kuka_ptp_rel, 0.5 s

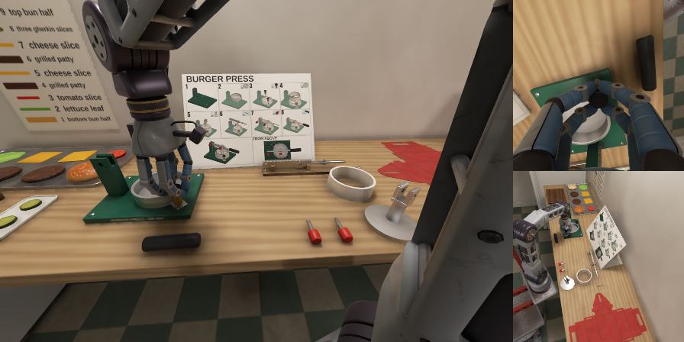R joints -31 1 107 0 71 -118, 680 213 67, 1 0 -100, -85 52 -1, 2, tips 18 -10 147, 18 8 147, -18 11 147, -18 -9 147. Torso joints 176. Base. Head -21 31. Camera 332 158 291, 80 -31 -51, -36 -93 0

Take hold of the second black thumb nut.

PTP_REL {A1 0.05, A2 -0.08, A3 0.04, A4 0.16, A5 -0.08, A6 55.46}
GRIP(0.2)
SET_thumb({thumb_x 0.4, thumb_y 28.9, thumb_z -16.6})
SET_index({index_x 0.0, index_y -32.7, index_z -24.2})
SET_middle({middle_x 0.0, middle_y -32.8, middle_z -22.7})
SET_ring({ring_x 0.0, ring_y 32.9, ring_z -22.7})
